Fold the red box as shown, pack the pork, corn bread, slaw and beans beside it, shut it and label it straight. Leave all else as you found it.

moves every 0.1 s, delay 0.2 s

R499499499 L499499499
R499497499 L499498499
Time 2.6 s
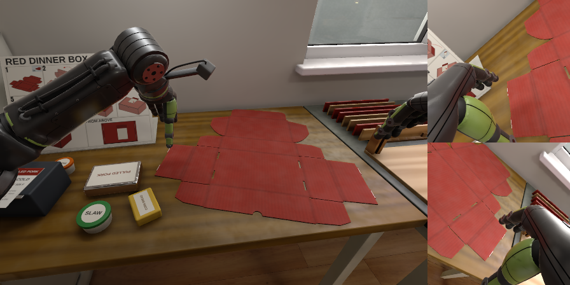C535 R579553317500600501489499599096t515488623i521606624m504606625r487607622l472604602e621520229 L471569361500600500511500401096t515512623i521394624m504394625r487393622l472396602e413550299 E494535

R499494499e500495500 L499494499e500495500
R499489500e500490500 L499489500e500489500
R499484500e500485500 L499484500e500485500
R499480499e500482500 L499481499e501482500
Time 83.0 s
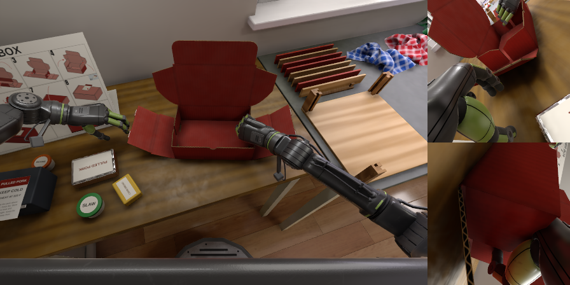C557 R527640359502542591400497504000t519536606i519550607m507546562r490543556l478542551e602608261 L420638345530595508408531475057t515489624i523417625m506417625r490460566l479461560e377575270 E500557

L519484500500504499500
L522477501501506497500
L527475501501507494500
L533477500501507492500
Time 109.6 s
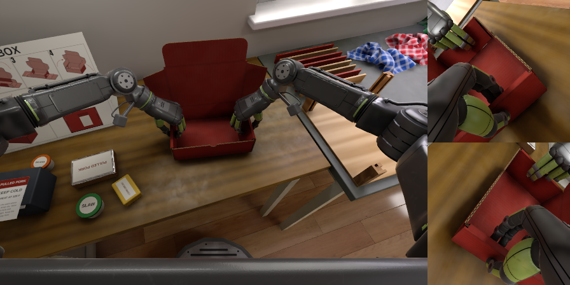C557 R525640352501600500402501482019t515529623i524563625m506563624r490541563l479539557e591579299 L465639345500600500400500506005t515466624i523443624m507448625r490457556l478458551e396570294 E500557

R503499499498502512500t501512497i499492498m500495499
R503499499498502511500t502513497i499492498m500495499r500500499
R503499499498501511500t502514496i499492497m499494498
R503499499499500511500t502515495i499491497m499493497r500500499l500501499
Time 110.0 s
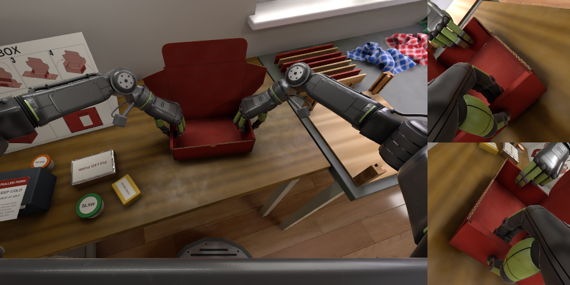C557 R526639352484599498402484485012t515532623i524559625m506559624r490541561l478540556e593583296 L465639345500600500400500506005t515466624i523444624m507448625r490457556l478458551e396570294 E500557

R503500500499500510500t502516495i498490497m499492497
R503500500498500509500t502516495
R502500499498500509500t502517494i498489496m500491496r500500499
R501500499499500506500t503519494i498488496m500490496l501500499
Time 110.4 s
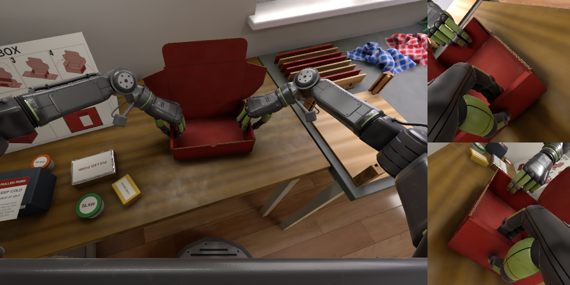C557 R527639352470595496406469485008t515534623i523557625m506557624r490541561l478540555e592586294 L465639345500600500400500506005t515466624i523444624m507448625r490457556l478458551e396570295 E500557

Rt503520493i498488496
Rt503521493i498488496m499490496r500500499
Rt503521491m499489494
Rt503522491i497487495r500500499
hold
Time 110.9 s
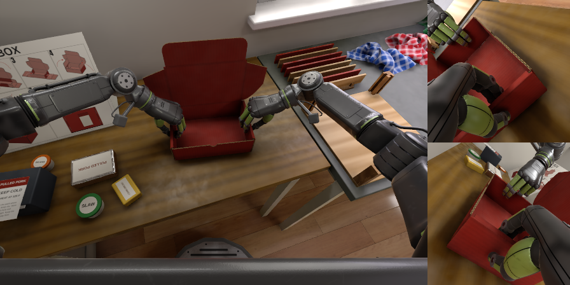C557 R527639352465593495408464486004t515536623i524555626m506555624r490542560l479540554e592588294 L465639345500600500400500506005t515466624i523444624m507448625r490457556l478458551e396570294 E500557

Rt503524490i497486494m499488493r500500499l500500499
hold
Rt504526488i497485493m499487492r500500498
hold
Rt504528487i496484493m499486492l500501499
hold
Rt504529486i496483492m498485491r500501499
Rt504530485
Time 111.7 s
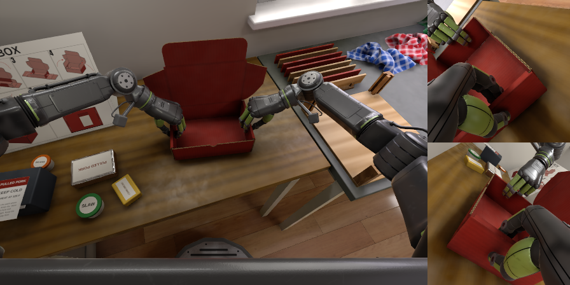C557 R527639352465594495408465486004t516536623i524555625m509555624r490542558l478541552e592588294 L465639345500600500400500506005t515466624i523444624m507448625r490457556l478458551e396570294 E500557

R498500498500500495500t504531484i496482491m498484490
R497500499501500490500t508532484i500481491r499500499
R496501499502500486500e501487507
R496502498502501484500t508533482i502480490m500483489l500500499e500485509
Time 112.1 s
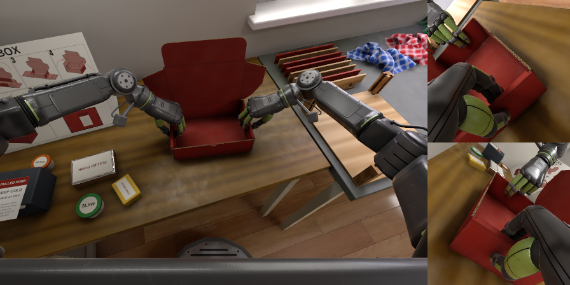C557 R526639352472596496405471485003t513537623i517555625m505555624r490543557l478541552e592586295 L465639345500600500400500505005t515466624i523444624m507448625r490457556l478458551e396570295 E500557

R497504498502501484500t507535481m499483490
R497506498502500484500
R499511497501500489500t506536480i497482492r500501499
R500516497
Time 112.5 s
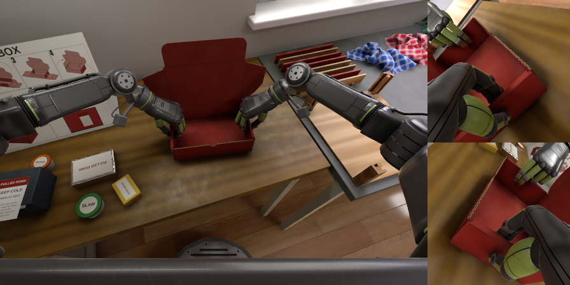C557 R526640353494600500401494485003t516535623i523553624m507553623r490543557l478541551e592580298 L465639346500600500400500506005t515466624i523444624m507448625r490457556l478458551e396570295 E500557

R501517497t505537479i496482491m498485492
hold
R502516497
hold
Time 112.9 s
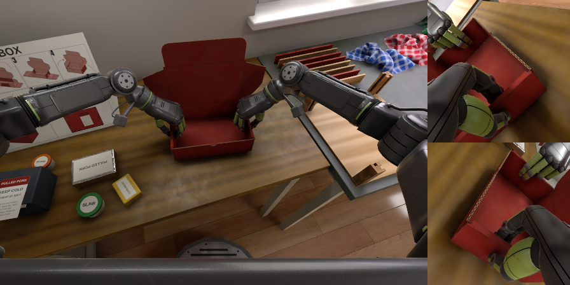C557 R525640354497600501401497485003t516535623i523552624m507553622r490543556l478541551e591580300 L465639346500600500400500505005t515466624i523444624m507448625r490457556l478458551e396571296 E500557

hold
Rt502520492i498491496m499493496
R502516497t500500501i500499500m500499500
R502517497t500498500i500502500m500502500
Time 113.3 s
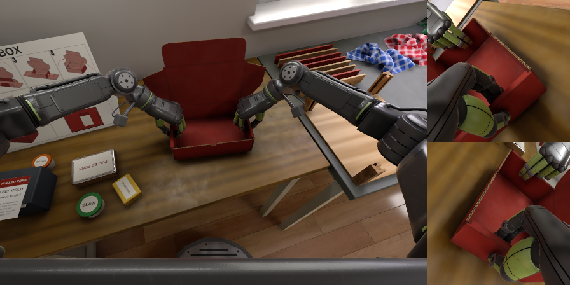C557 R525640354497600501401498486003t516534623i523552624m507553622r490543556l478541551e591580300 L465639346500600500400500506005t515466624i523444624m507448625r490457556l478458551e396571296 E500557

Rt500497500i500504500m500504501
Rt500497499i501510500m500508501r500499502l500500502
Rt500498500i501510501m500508502r500498508l501497503
Rt499498501m500507502r500498509l501498505
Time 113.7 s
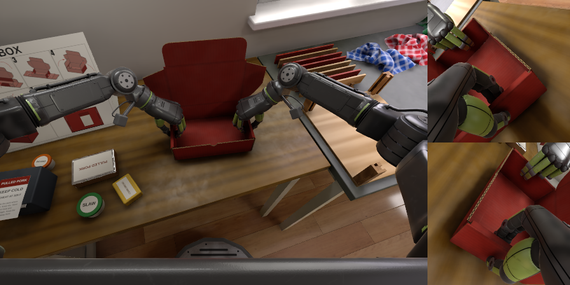C557 R525641354498600502401498485013t516529623i523556624m507557622r490543553l478541551e591580300 L465639346500600500400500506005t515466624i523444624m507448625r490457556l478458551e396571296 E500557

Ri500504501r500498515l501499503
Rm500503502r500499513l501500502
R505514497t500502500m500502501r500499513l501500502
Rr500500513
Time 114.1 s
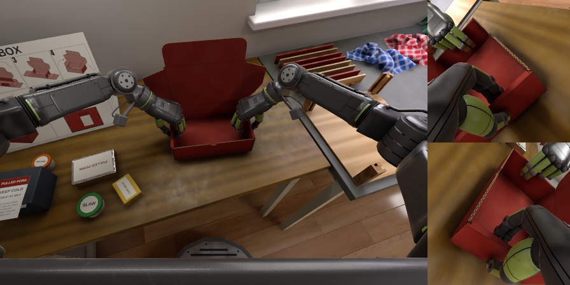C557 R525641354497600503401498485023t515527624i524564625m507564625r490540558l478539556e591580299 L465639346500600500400500506005t515466624i523444624m507448625r490457556l478458551e396571296 E500557

R504516497l500500502
Rr499501514
Rr499501515l500500502
hold
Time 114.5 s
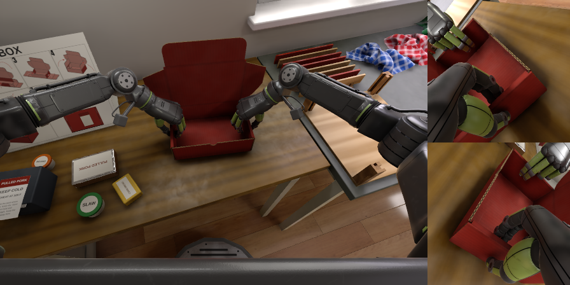C557 R525641354497600504401497485021t515529624i524564625m507565625r490539560l478539557e592580300 L465639346500600500400500505005t515466624i523444624m507448625r490457556l478458551e396571296 E500557

Rr500502516l501500502
Rr500503517 Li500501500m498510494
Rr499504517
Rr499505517
R501510496r499506517 Lt500493498m500505497
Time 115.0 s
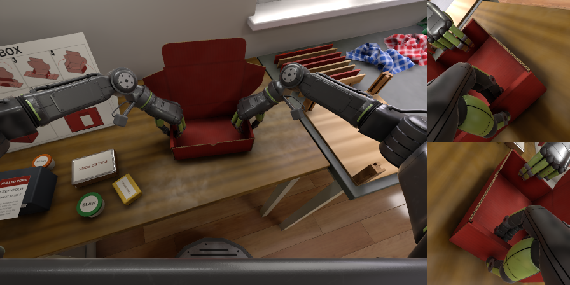C557 R525640354496600504401497486021t515529624i524564625m507565625r491538563l479539560e592580299 L465639346500600500400500506005t515466624i523443624m507448625r490457556l478458551e396571296 E500557

R498494496r499507517 Lt501500500i500500499m501500500
R496479496r499507515 Lt500502500i500498500m501498500
R497467497r499504507e502483506 Lt499503500i500495500m500495500
R504461495r500498493e510479502 Lt499510500i500488501m501483500r500501502l500501501
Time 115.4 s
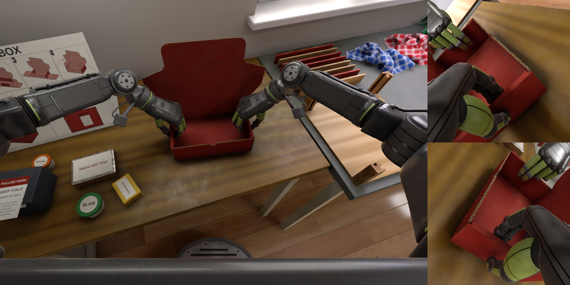C557 R525638353497600502401498486021t515528624i524564625m507565625r490542578l479539560e592578299 L465639346500600500400500506007t516467624i523443624m507447625r490457556l478458551e396571295 E500557

R515466490500502499500r500496489e517484495 Lt499520500i501481502m499477500r500500504l501503503
R525476486500503499500r501497490e523490487 L500490498t500515500i501485501m499480500r500501503l500501504
R532485484499504500500r500499494e527492481 L501476499t500508500r500502506l500501503
R535491483499505500500 L499467498500499500500i500497500r500502505l500499504
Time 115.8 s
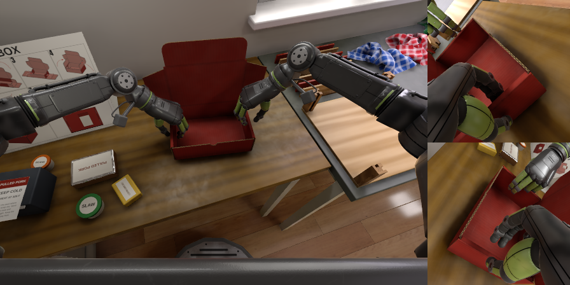C557 R529623350499600501401499487021t515528624i524564625m507565625r490541572l479539560e601571296 L465639345500600500400500506038t515481624i524428625m507429625r490458559l478460553e396570294 E500557

R535492482500505500500r500500498 L496465495500498500500t500499500r500500504l501501505
R534492481500505500500r500500498 L489470489500494500500r500500502
R534492481500505499500 L482479482500489500500r500500502
R534492482500505499500r500499498 L476486477500486500500
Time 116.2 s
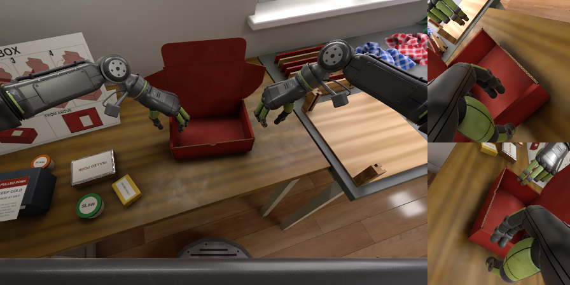C557 R544620343499600501400499494021t515528624i524564625m507565625r490541568l479539560e613568284 L464625344500600500400500503047t515485624i524423625m506422625r490459564l479460558e390563291 E500557

R534492482499505499500 L474489476500485499500
R526493486499504500500 L474490476500485499500
R512497493 L475491475499485500500
L481493481499488500500
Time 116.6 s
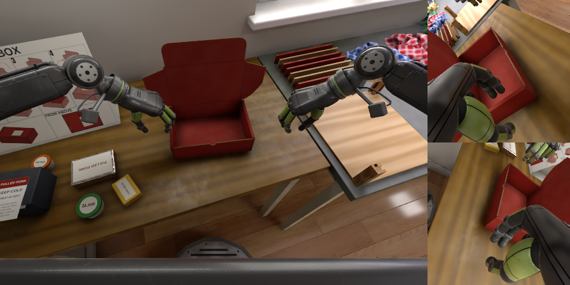C557 R559616336500600500400500502021t515528624i524564625m507565625r490540566l479539560e622565273 L454619335500600501402500482047t515484624i524423625m506422625r490459566l479461559e377559277 E500557

L491496491
R500499500
hold
hold
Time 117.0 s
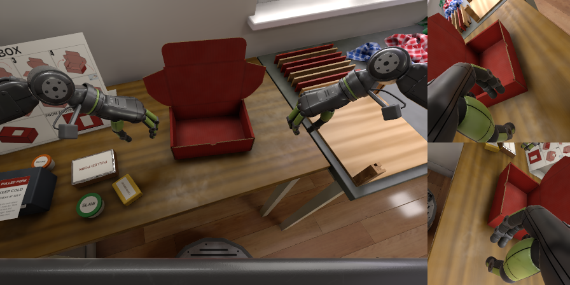C557 R560616335500600500400500503021t515528624i524564625m507565625r490540566l479539560e622565273 L448617329500600500405500468047t515484624i524423625m506422625r490459566l479461559e373557270 E500557

L500499499
hold
L499499499
hold
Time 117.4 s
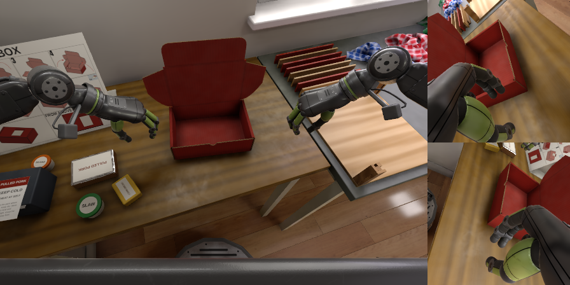C557 R560616335500600500400500503021t515528624i524564625m507565625r490540566l479539560e622565273 L447617329500600500405500469047t515484624i524423625m506422625r490459566l479461559e373557270 E500557

R500499499 L499499499
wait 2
B501499501
B508495507
B520487519
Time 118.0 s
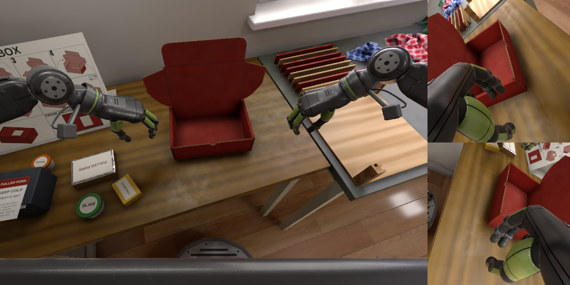C557 R561616335500600500400500503021t515528624i524564625m507565625r490540566l479539560e622565273 L447617329500600500405500469047t515484624i524423625m506422625r490459566l479461559e373557270 E500557

R501501502500500500500 B533480530
B541475537
B541475537
B534479531
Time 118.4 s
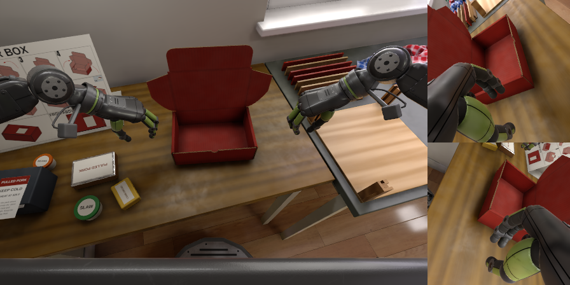C557 R561616336500600501400500503021t515528624i524564625m507565625r490540566l479539560e623565274 L448617330500600500405500469047t515484624i524423625m506422625r490459566l479461559e374558272 E500557

B522487520
hold
hold
R498496495 L497498495
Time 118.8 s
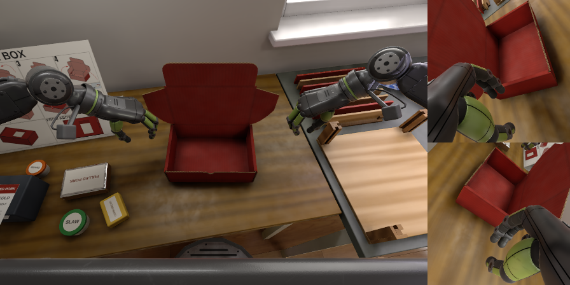C558 R559617333499600499400499503021t515528624i524564625m507565625r490540566l479539560e621564270 L446617327500600500405500469047t515484624i524423625m506422625r490459566l479461559e371557266 E500557

hold
hold
hold
hold
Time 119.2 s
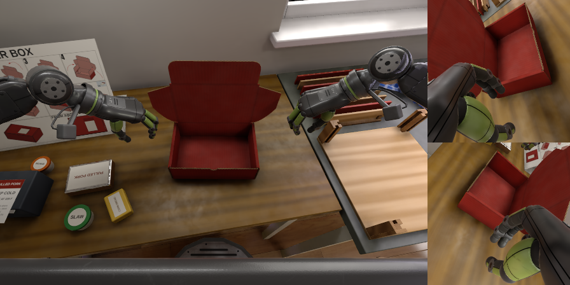C557 R561616335500600500400500503021t515528624i524564625m507565625r490540566l479539560e622565274 L447617329500600500405500469047t515484624i524423625m506422625r490459566l479461559e373557271 E500557

hold
hold
hold
L486502484502502500500t500508500i500491500m500492500
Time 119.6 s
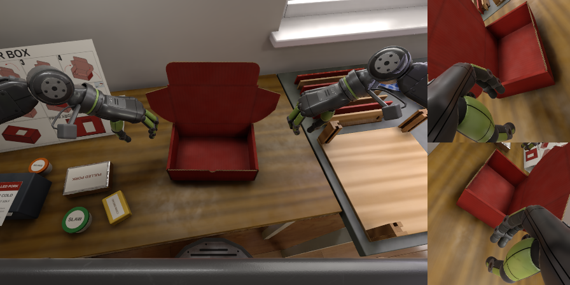C557 R560616335500600500400500503021t515528624i524564625m507565625r490540566l479539560e622565273 L447617329500600500405500469047t515484624i524423625m506422625r490459566l479461559e373557270 E500557

L473505469503504501500t500520500i500479500m500480500
L467505461504504501500t500523500i500478500m500476500
L467505460504505501500t500518499
L468505461503505501500i500493499
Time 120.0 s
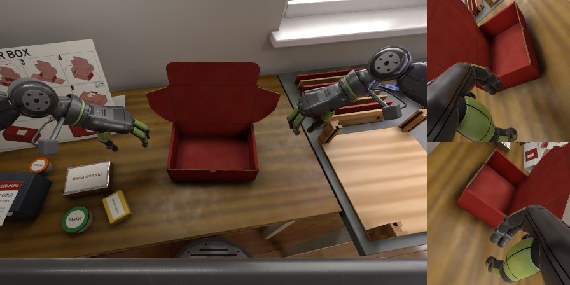C557 R560616335500600500400500503021t515528624i524564625m507565625r490540566l479539560e622565272 L438619318499600504404500473082t515501625i524404626m506405626r490459566l479461559e367555256 E500557

L468506463503505501500
L468506463503505501500t500501500
L468505462503504501500
L468505462504504501500
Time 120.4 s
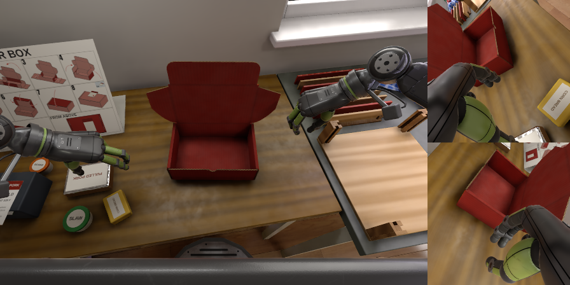C557 R561616335500600500400500503021t515528624i524564625m507565625r490540566l479539560e622565273 L424622302498600510402500480096t515510624i524398625m506397625r490459566l479461559e365549235 E500557

L468506462504505501500e507487454
L468506462504505501500
L470505466503505501500
L482503478
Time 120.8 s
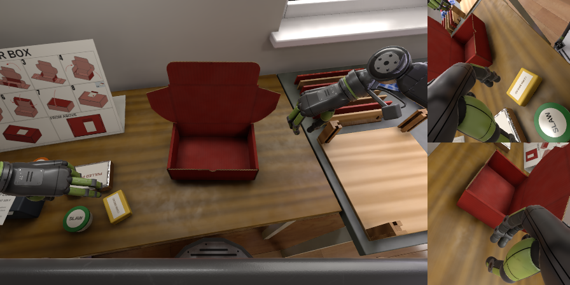C557 R561616335500600500400500503021t515528624i524564625m507565625r490540566l479539560e622565273 L410624286498599516401500487096t515510624i524397625m506397625r490459566l479461559e368543214 E500557

hold
L500499500500500500500
hold
hold
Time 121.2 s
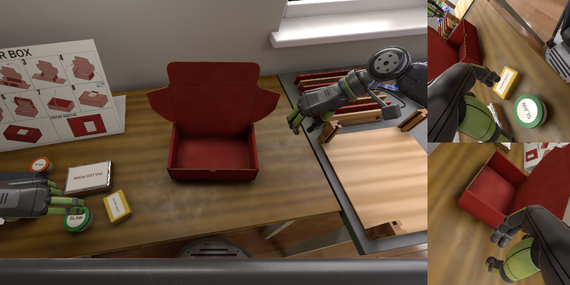C557 R561616335500600500400500503021t515528624i524564625m507565625r490540566l479539560e622565273 L405625280498598517401500489096t515510624i524397625m506397625r490459566l479461559e370542209 E500557

hold
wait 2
L501500500
hold
hold
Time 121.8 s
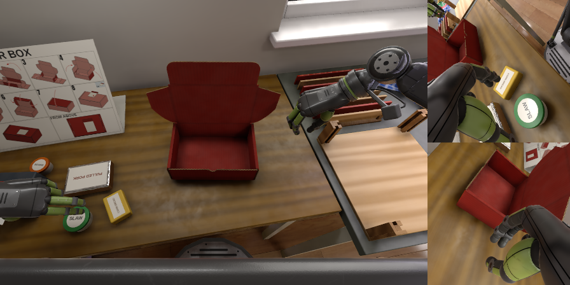C557 R561616335500600500400500503021t515528624i524564625m507565625r490540566l479539560e622565273 L405625281498598517401500489096t515510624i524397625m506397625r490459566l479461559e370542209 E500557

hold
L502511500500506500500t500495500i500507500m500505500
L504524500500510500500
L503530500500508500500t500494500i500506500m500505500
L501530500t500495500i500506500m500505500
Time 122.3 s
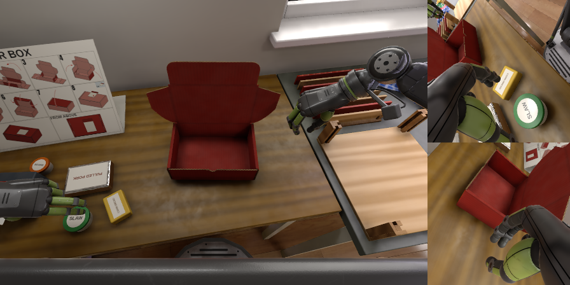C557 R560616335500600500400500503021t515528624i524564625m507565625r490540566l479539560e622565274 L406629281500598517400500495092t515507624i524401625m506399625r490459566l479461559e368543214 E500557

L501530500t500494500i500506500m500505500
L501528499t500494500i500506500m500505500
L501521499t500494500i500506500m500505500
L500513499t500494500i500506500m500505500
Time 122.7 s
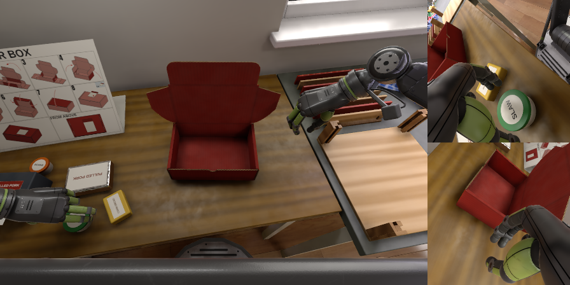C557 R561616335500600500400500503021t515528624i524564625m507565625r490540566l479539560e622565273 L407642281501599517400501500078t515500624i524409625m506405625r490459566l479461559e366547223 E500557

L500505499t500494500i500506500m500505500
Lt500494500i500506500m500505500
L500499499t500495500i500505500m500505500
Lt500495500i500505500m500505500
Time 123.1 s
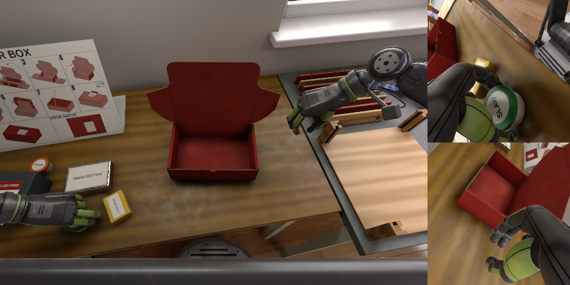C557 R561616335500600500400500503021t515528624i524564625m507565625r490540566l479539560e622565273 L406648281500598517400500500064t515493624i524416625m506411625r490459566l479461559e365548225 E500557

Lt500500501i500500501m500505500
Lm500505500
Lm500505500
Lt500501499i500500499m500505500
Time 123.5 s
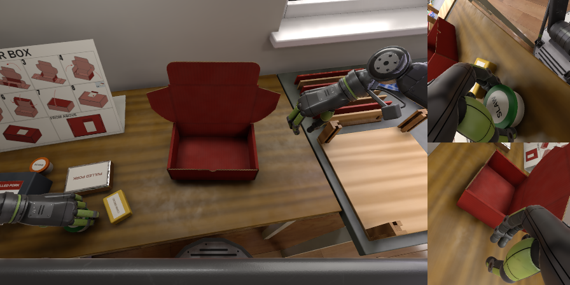C557 R561616335500600500400500503021t515528624i524564625m507565625r490540566l479539560e622565273 L406648281500598517400500500059t515491625i524418626m506417625r490459566l479461559e365548225 E500557

Lm500501500
Lt500495500i500502500m500501500r500500499l500500499
Lt501490500i499503500m500502499r500500497l500500497
Lt500491500l501500497
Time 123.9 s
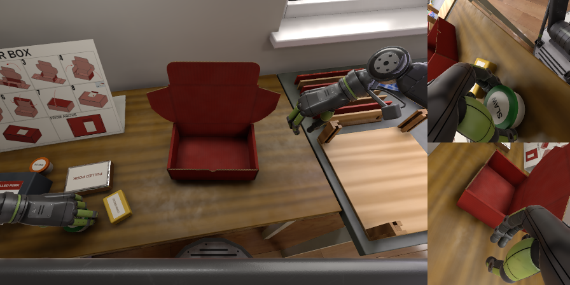C557 R561616335500600500400500503021t515528624i524564625m507565625r490540566l479539560e622565273 L406648281500598517400500500059t515493624i524418625m506420625r490459566l479461559e365548225 E500557

Lt500491499i499506499m500506499r500500497
Lr500500497l501499497
Li500506500
Lt500492500i500505500r500500497
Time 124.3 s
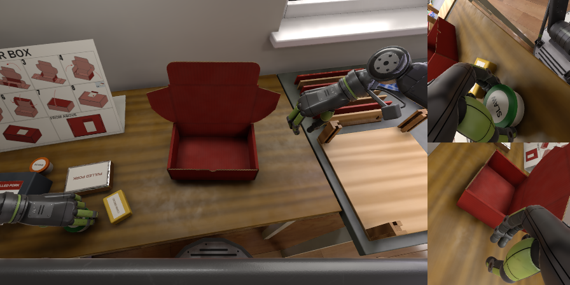C557 R561616335500600500400500503021t515528624i524564625m507565625r490540566l479539560e622565273 L406648281500598517400500500055t515490624i523419625m506420625r490459562l479461556e365548225 E500557

Lr500500497l500500498
hold
L501498499t500491500r500499497l500500498
L501493499
